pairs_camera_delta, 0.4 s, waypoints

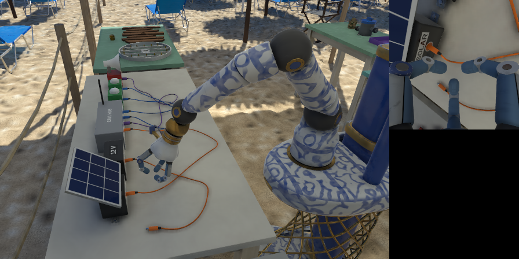R -137 147 941, -43 79 44, 89 29 35, 26, tips 0 -21 133, 19 10 133, -18 10 132. Base. Camera 735, 1 -84 -54

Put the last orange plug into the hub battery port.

position x=+26 y=+88 z=-77 rotation rx=+0.7 ry=+3.2 rz=-4.2 grip=-1 thumb thumb_x=+0 thumb_y=-1 thumb_z=+0 index index_x=+0 index_y=+0 index_z=+0 middle middle_x=+0 middle_y=+0 middle_z=+0
